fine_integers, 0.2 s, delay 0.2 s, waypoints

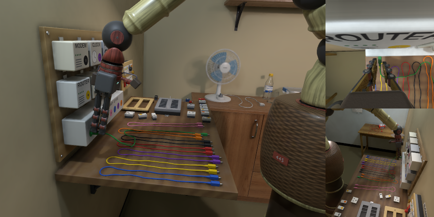R 789 -203 134, 19 -10 -98, -46 -89 0, 18. Base. Camera 859 451 405, -38 -87 -31, -92 38 4
78857,-20286,13375,29860,-7280,3290,1771,0,0,0

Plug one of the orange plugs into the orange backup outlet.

74638,-18986,17860,27698,-12318,2924,2174,20,-14,-5
